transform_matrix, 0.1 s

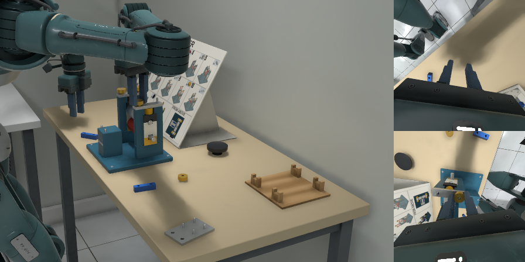R 340 -140 174, 0 -1 -100, -94 -35 1, 24. L 276 206 49, -1 0 -100, 77 64 -1, 30. Base. Camera -147 -1340 576, 45 82 -35, 88 -48 1
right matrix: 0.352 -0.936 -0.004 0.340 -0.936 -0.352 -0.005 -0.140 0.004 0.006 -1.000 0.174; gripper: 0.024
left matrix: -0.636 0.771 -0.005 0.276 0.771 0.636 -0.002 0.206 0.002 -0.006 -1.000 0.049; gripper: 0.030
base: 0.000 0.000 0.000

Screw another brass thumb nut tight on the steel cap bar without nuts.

right matrix: 0.449 -0.894 -0.003 0.340 -0.894 -0.449 -0.006 -0.140 0.004 0.006 -1.000 0.176; gripper: 0.013
left matrix: -0.636 0.771 -0.005 0.276 0.771 0.636 -0.002 0.207 0.002 -0.006 -1.000 0.049
